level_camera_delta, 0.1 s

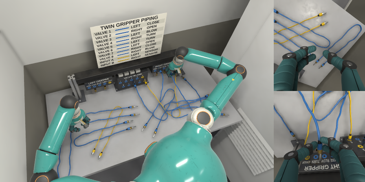R 250 966 821, -5 98 19, -96 0 -27, 6, tips 0 -12 145, 12 9 147, -12 13 147. L -268 928 422, -1 100 0, -69 0 -73, 15, tips 0 17 146, 12 -16 146, -12 -15 147. Base. Camera 1128, 2 82 58, 100 -2 0

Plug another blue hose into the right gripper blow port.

R488521509482500495494t500511495i500491496m500491497 L500500500t500500500i500499500m500500500 B500500500
